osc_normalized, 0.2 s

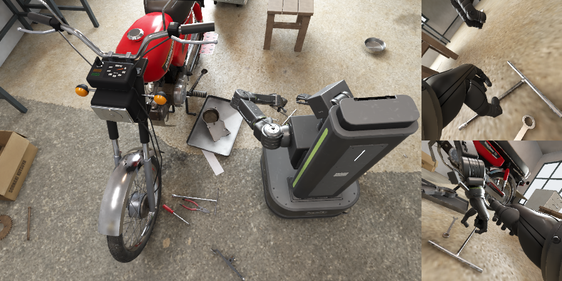R 474 -63 126, 17 56 -81, 57 61 55, 0, tips 54 81 67, 20 68 88, 4 71 93, -11 66 89, -27 58 77. L 506 33 54, 0 0 -100, -72 69 0, 16, tips 13 -18 91, 14 -57 92, 5 -37 62, -9 -33 56, -18 -33 50. Base. Camera -512 426 1551, 47 5 -88, -3 -100 -7

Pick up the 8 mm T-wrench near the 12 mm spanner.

[0.057, 0.026, 0.026, 0.042, -0.047, -0.039, 1.00, 0.000, 0.000, 0.000, 0.000, 0.000, 0.000, 0.000, 0.000, 0.000, 0.000, 0.000, 0.000, 0.000, 0.000, 0.000, 0.027, -0.002, -0.044, 0.000, 0.000, 0.000, 0.72, 0.003, -0.016, 0.003, 0.000, 0.000, 0.000, 0.000, 0.000, 0.000, 0.000, 0.000, 0.000, 0.000, 0.000, 0.000, 0.000, 0.000, 0.000]
